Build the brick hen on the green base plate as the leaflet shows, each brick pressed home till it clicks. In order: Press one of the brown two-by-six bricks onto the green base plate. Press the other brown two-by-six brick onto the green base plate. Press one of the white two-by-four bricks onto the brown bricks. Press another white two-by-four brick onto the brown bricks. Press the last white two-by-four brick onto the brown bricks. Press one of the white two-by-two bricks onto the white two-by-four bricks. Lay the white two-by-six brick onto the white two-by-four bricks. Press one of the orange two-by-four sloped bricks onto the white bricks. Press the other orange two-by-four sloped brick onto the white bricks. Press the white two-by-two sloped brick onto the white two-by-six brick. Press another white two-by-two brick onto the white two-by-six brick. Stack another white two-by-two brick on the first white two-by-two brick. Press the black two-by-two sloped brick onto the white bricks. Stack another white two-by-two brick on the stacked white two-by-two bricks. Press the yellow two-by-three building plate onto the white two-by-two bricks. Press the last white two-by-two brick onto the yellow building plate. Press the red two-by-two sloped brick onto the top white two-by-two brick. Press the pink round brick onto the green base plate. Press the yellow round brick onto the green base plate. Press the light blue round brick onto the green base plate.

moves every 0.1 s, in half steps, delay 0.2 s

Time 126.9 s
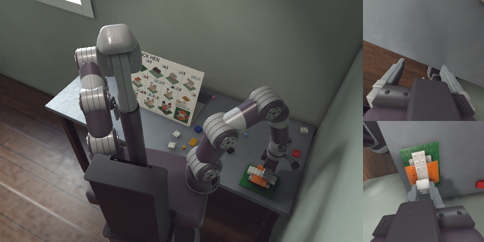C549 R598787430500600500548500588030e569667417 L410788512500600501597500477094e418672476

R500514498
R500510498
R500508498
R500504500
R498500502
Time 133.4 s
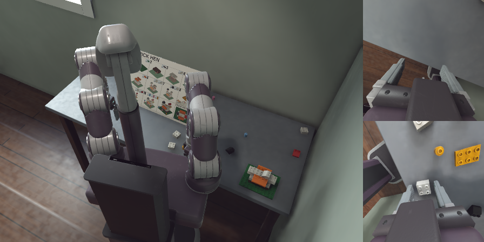C549 R517808458500600500552500586053e518681453 L410788512500600501597500477094e418672476

R500500498500500500460
R500498498500500500460
R500498498502500500469
hold
hold
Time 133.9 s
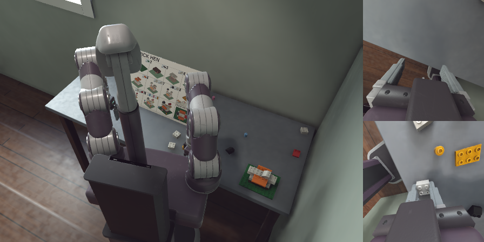C549 R517808458500600500552500586030e518681454 L410788512500600501597500477094e418672476

hold
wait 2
R510472500
R524448503
R553442509500498500500
R583452513
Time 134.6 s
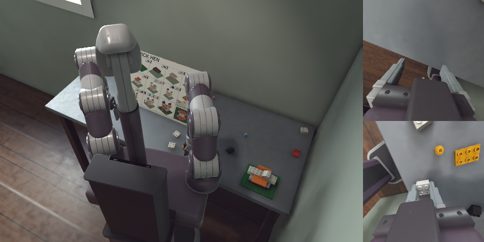C549 R517806458500600501552500586030e519679452 L410788512500600501597500477094e418672476

R603460513498498500500
R610466513
R612468501500498500500
R611468487
R610470472498498498500
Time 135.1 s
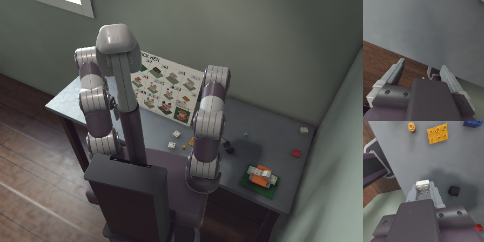C549 R538795462499600500551500586030e535669446 L410788512500600501597500477094e418672476

R606474461
R601476448498498498500
R593478436
R587482426499498496500
R579488425498498498500
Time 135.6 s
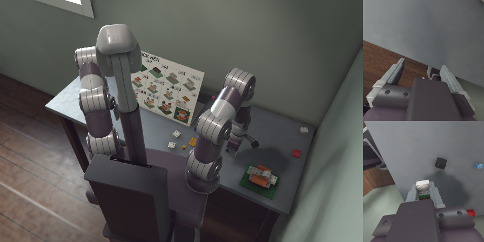C549 R565788455499600501549500587030e552665435 L410788512500600501597500477094e418672476

R561500435498498498500
R545510452
R524510472
hold
hold
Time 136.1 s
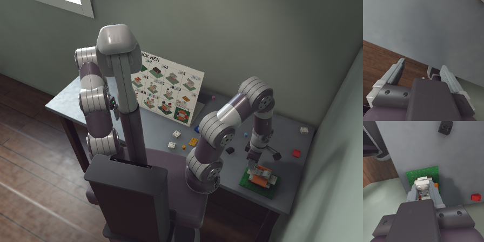C549 R583786439499600501548499588030e562664424 L410788512500600501597500477094e418672476

hold
R498506500
R498516500500498500500
R498518500
R500514498
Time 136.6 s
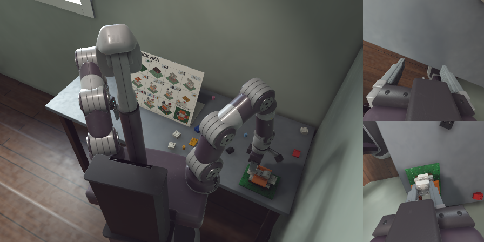C549 R584787438500600500548500588030e563665423 L410788512500600501597500477094e418672476

R500510498
R500508498
R500504500
R500500502
R498500502
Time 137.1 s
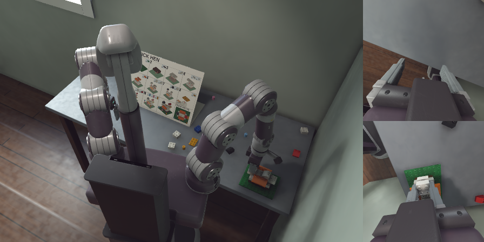C549 R584791438500600500547500588030e565668425 L410788512500600501597500477094e418672476

R496500499
R497500495
hold
R501498496
R503500496
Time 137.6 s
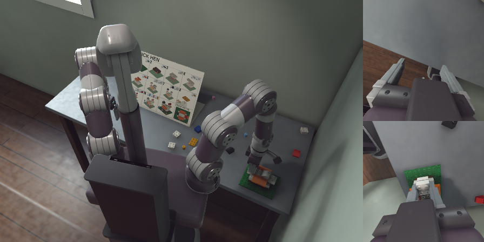C549 R583792438500600500547500588030e565668425 L410788512500600501597500477094e418672476

R502504498
R500508500
R500512500
R500514500
hold
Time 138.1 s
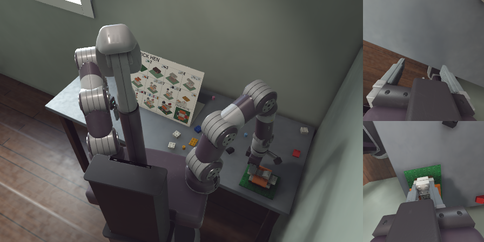C549 R584792438500600500547500588030e566668425 L410788512500600501597500477094e418672476

hold
R500506500
R500502500
R500500500
hold
R498498500
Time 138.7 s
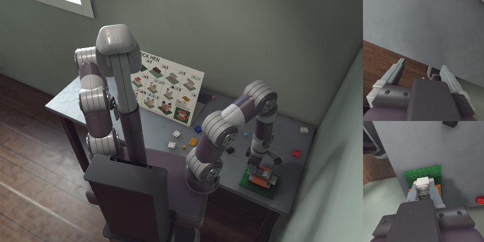C549 R584792438500600500547500588030e566669426 L410788512500600501597500477094e418672476

hold
hold
hold
R500498498500500500513
hold
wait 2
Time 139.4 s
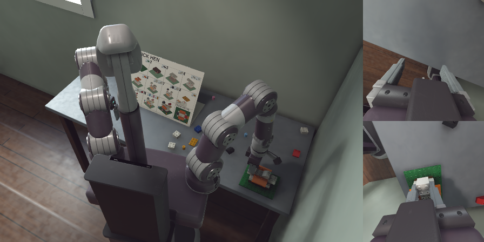C549 R584792438500600500547500588044e566669426 L410788512500600501597500477094e418672476

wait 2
R489476506
R472456517500502500500
R443462537500504500500
R417480554500506500510
R405494564502508500500
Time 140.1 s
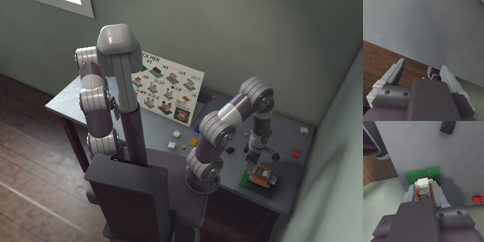C549 R580787441500600500548500588043e562665425 L410788512500600501597500477094e418672476

R404498566502508502500
R403502565502508502500
R403504565502508502500
R400506567502508502500
R400508567502508502500
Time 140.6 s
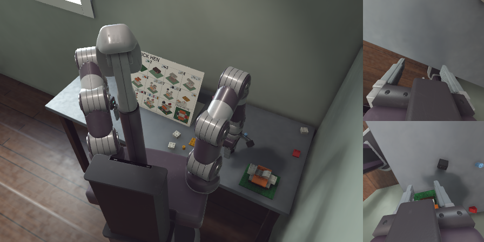C549 R558786455501600499553500585053e546663435 L410788512500600501597500477094e418672476

R401510565502508502500
R403512565502508502500
R405514564501508504500
R403516565503508505500
R403516565504508503500
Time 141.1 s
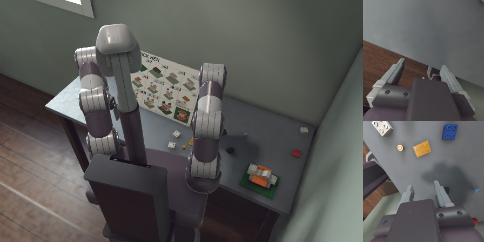C549 R531789474502600499560500580053e530666447 L410788512500600501597500477094e418672476

R403518565502508502500
R405520564502508502500
R410522561502508502500
R427526548
R448530534502504502500
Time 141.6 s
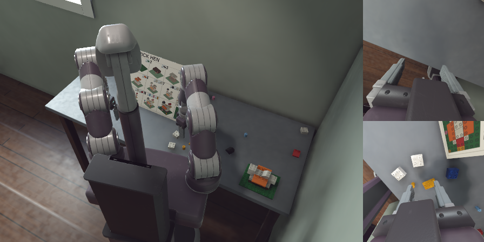C549 R506794491501600499566500575053e514675456 L410788512500600501597500477094e418672476

R472520519
hold
hold
hold
hold
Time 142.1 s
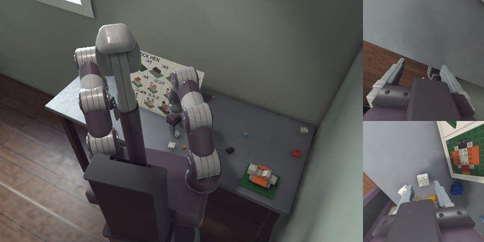C549 R496799497501600500568500574053e507683461 L410788512500600501597500477094e418672476

hold
R502500498
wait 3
R500514498
R498530500
R498536500
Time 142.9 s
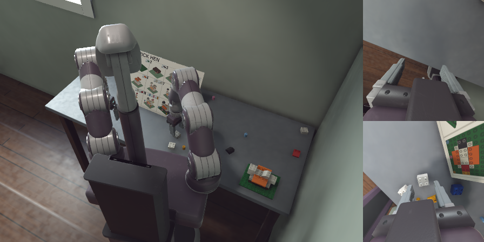C549 R497799497500600500568500574053e507683461 L410788512500600501597500477094e418672476

R500530500
R502522498
R502516498
R500510498
R500506498
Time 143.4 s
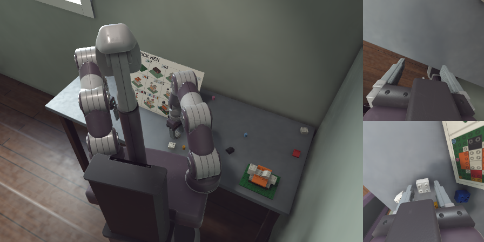C549 R496807498500600500568500574053e506689464 L410788512500600501597500477094e418672476

hold
hold
R500498498500500500460
R500498498500500500460
R500498498500500500464
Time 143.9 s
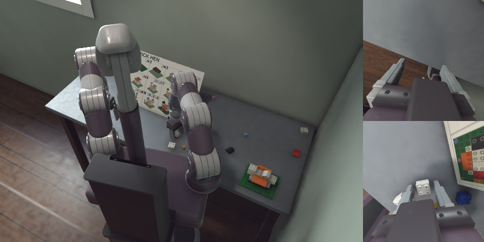C549 R496809498500600500568500574051e506690464 L410788512500600501597500477094e418672476

hold
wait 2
R509472494
R521448486
R546442467500498500500
R570450449500494500500
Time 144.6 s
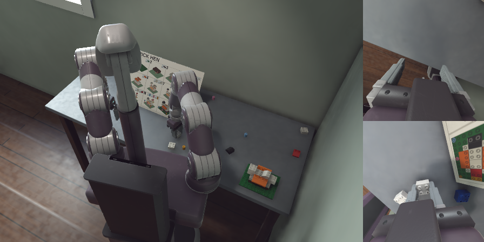C549 R497805497500600500567500574030e507689464 L410788512500600501597500477094e418672476

R584460442500494500500
R590464441498494500500
R590466439498494500500
R588466439498494498500
R591466437498494498500
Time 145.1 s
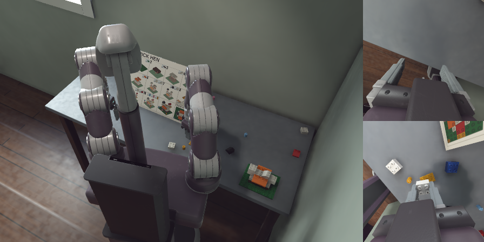C549 R514794486499600501564500576030e518674455 L410788512500600501597500477094e418672476

R591468437498494498500
R591470437498494498500
R591470437498494498500
R591474437498494498500
R593478436498494498500
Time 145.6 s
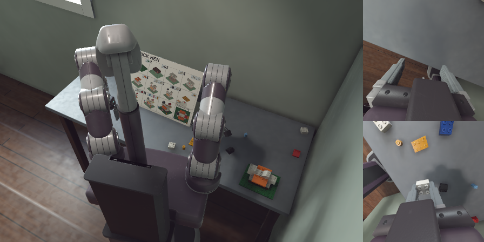C549 R539785469499600501559500580030e533664443 L410788512500600501597500477094e418672476

R595484436498494498500
R593490436498494498500
R593494436498494498500
R593496436496494497500
R596498434496494497500
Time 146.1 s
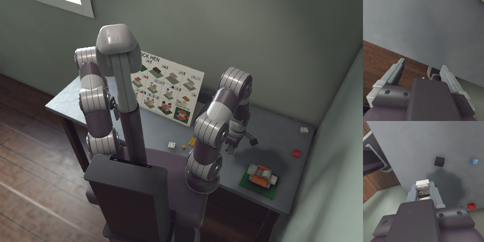C549 R563781454499600501555499584030e546660431 L410788512500600501597500477094e418672476

R596500434498494498500
R593500436498494498500
R593498436498494498500
R593498436
R588500439498496498500
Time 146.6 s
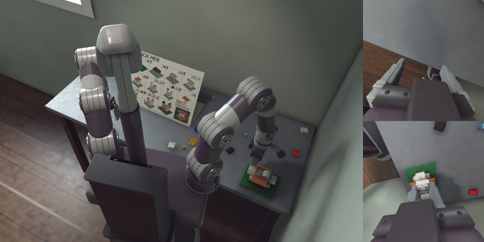C549 R587781438499600501550500587030e559661421 L410788512500600501597500477094e418672476

R569512451498496498500
R551520464498496498500
R528516481
R510504492
hold
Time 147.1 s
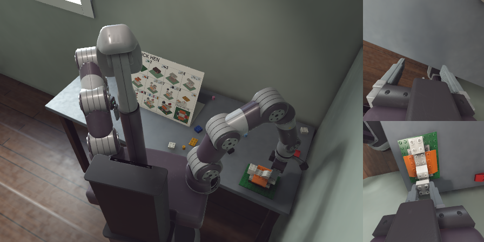C549 R605784426499600501547500588030e571666414 L410788512500600501597500477094e418672476

hold
hold
hold
R500504502
R499512506
R499522504
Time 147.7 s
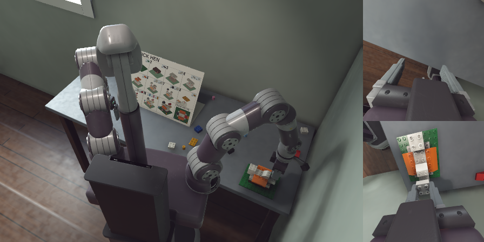C549 R606784426500600500547500588030e572667414 L410788512500600501597500477094e418672476

R498528500
R498524500
R498516502
R498510502
R498508502
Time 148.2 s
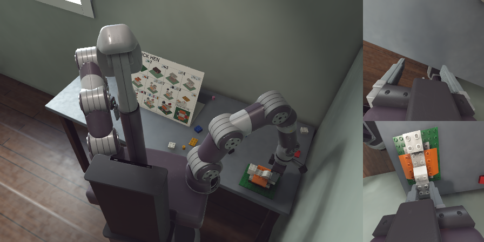C549 R606790427500600500547500588030e575671416 L410788512500600501597500477094e418672476

R498504500
R496500497
R495500495
R497500493
hold
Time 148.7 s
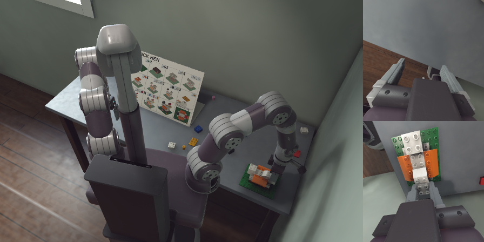C549 R605791427500600500547500588030e576672416 L410788512500600501597500477094e418672476

R500500498
R502500500
R502500502
R500504500
R498510498
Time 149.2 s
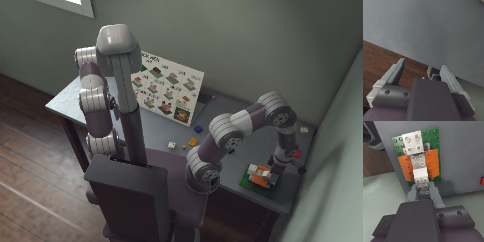C549 R605792427500600500547500588030e576672416 L410788512500600501597500477094e418672476

R498512498
R498514498
R498512498
R498510498
R498506498
R498504498
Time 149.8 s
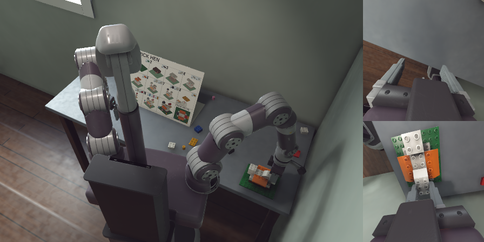C549 R605793427500600500547500588030e576673416 L410788512500600501597500477094e418672476

R498502498
R498500498
hold
hold
R498500498500500500513
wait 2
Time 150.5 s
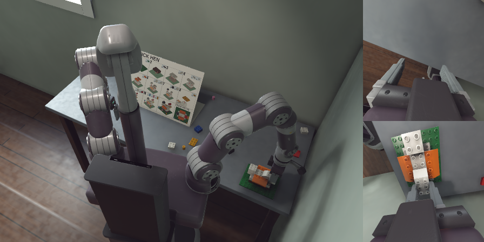C549 R605793427500600500547500588030e576673416 L410788512500600501597500477094e418672476

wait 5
R498498498
R496498497
hold
hold
hold
R498472502
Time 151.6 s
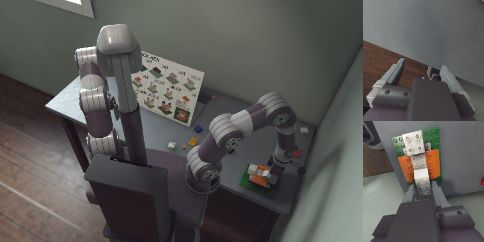C549 R605793427500600500547500588043e576672416 L410788512500600501597500477094e418672476

R494444507500502500500
R477432524500510500500
R458438544500516502510
R444458564500520502500
R435480574500522500500
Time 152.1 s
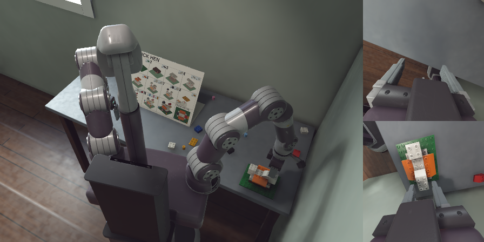C549 R602782431501600500551500586043e570666416 L410788512500600501597500477094e418672476

R431498577502522500500
R431510577502522502500
R431522575502522502500
R433532574502522500500
R434542572502522500500
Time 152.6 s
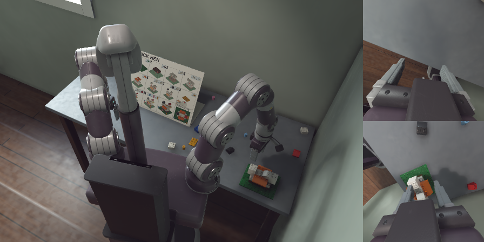C549 R585780450501600499566500575053e559662426 L410788512500600501597500477094e418672476

R436546570502522502500
R439548567504522503500
R444550562504520501500
R455548548502514500500
R469542532502508500500
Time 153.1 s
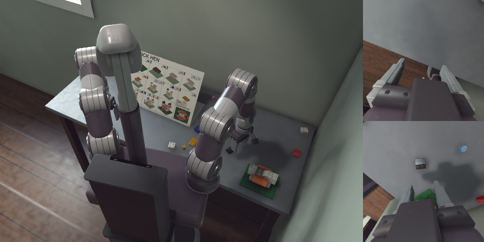C549 R569791468500600499580500560053e554670441 L410788512500600501597500477094e418672476

R484526517
R495510505502502500500
hold
hold
R498516502
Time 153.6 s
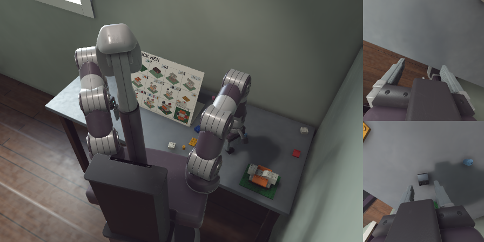C549 R564799474501600500583500555053e551677450 L410788512500600501597500477094e418672476

R497532504
R500536502
R500530500
R500522498
R500516498502500500500
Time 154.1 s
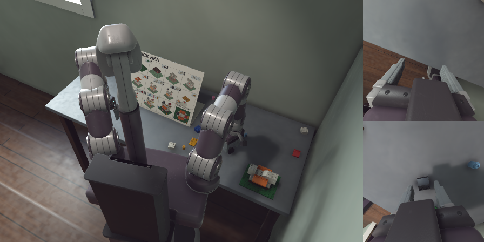C549 R563805475500600500583500555053e552681452 L410788512500600501597500477094e418672476

R498510498
R500506498
hold
hold
hold
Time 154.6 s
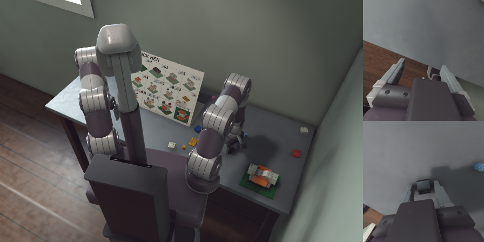C549 R563808475500600500583500555053e553685454 L410788512500600501597500477094e418672476

R498498498500500500460
R498498498500500500460
R500498498500500500460
R500498498500500500490
R500498500500500500490
R500498500500500500490
hold
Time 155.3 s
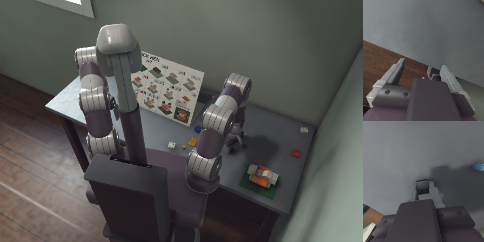C549 R563808474500600500583500555030e553685454 L410788512500600501597500477094e418672476

hold
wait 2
R502470492
R504446489500504500500
R507448485500518500500
R507466485500532500500
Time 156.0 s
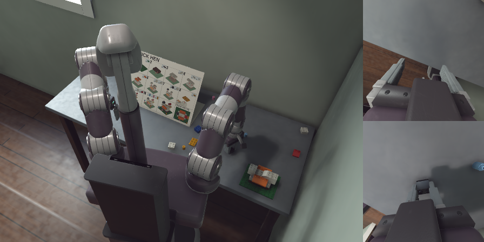C549 R563806474500600500583500555030e553683453 L410788512500600501597500477094e418672476

R507476485500538502500
R507480485500538502500
R507480485500540500500
R507480485500540500500
R507480485500538500500
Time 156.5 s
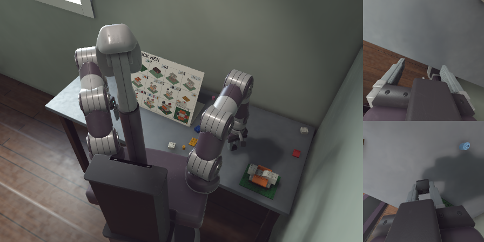C549 R565797471500600500595500532030e553675447 L410788512500600501597500477094e418672476

R508480483498538500500
R508480483498538500500
R510480484500540500500
R508482483500538500500
R508482483500538500500
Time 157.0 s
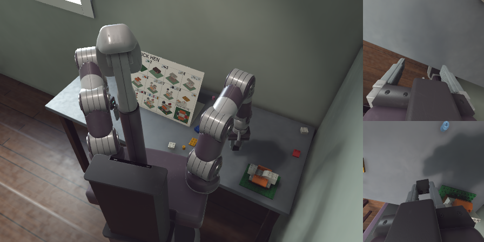C549 R567792467500600500600500497030e553671443 L410788512500600501597500477094e418672476

R508482483500538500500
R510480484500540500500
R508482481500540500500
R510482482500538500500
R510484482500538500500
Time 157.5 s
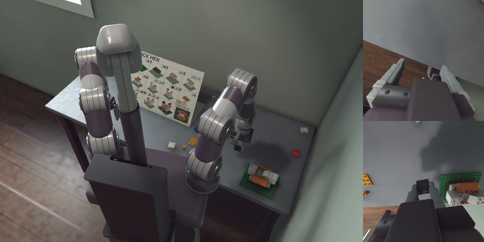C549 R569788463500600500593500462030e553667438 L410788512500600501597500477094e418672476

R510484482500538500500
R510484482500538500500
R508484481500538500500
R508484479500540500500
R510486480500538500500
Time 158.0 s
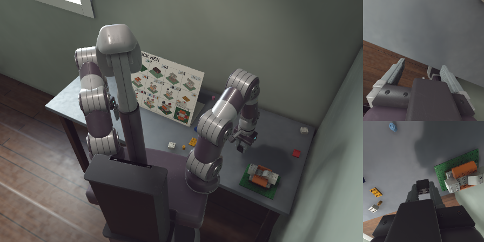C549 R572784459500600500574500433030e553664434 L410788512500600501597500477094e418672476

R510488480500538500500
R511490478500538500500
R511490478498538500500
R511492478498540500500
R511494478500540500500
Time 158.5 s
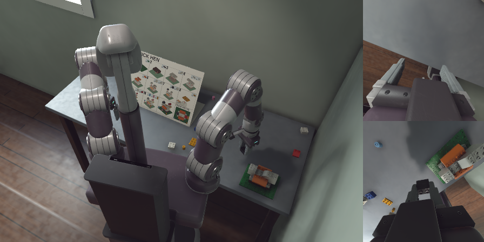C549 R575780454500600500546500411030e553661429 L410788512500600501597500477094e418672476

R511496476500538500500
R513496476500538500500
R511498476500538500500
R511498476500538500500
R511498476500538500500
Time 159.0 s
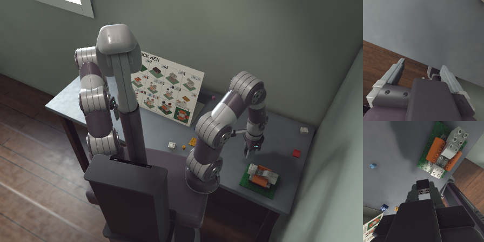C549 R578779449500600500512500401030e554660426 L410788512500600501597500477094e418672476

R511498478500538500500
R511500478500540500500
R513500476500540500500
R513500476498536500500
R511510478498532498500
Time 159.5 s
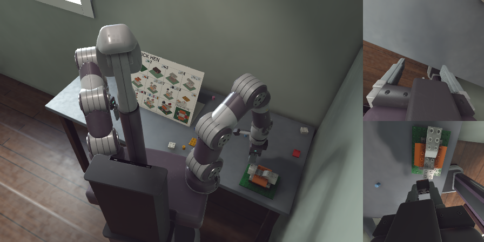C549 R581779443500600500477500403030e556660423 L410788512500600501597500477094e418672476

R508518481500524498500
R505514487500514500500
R501506494500504500500
R500500498
hold
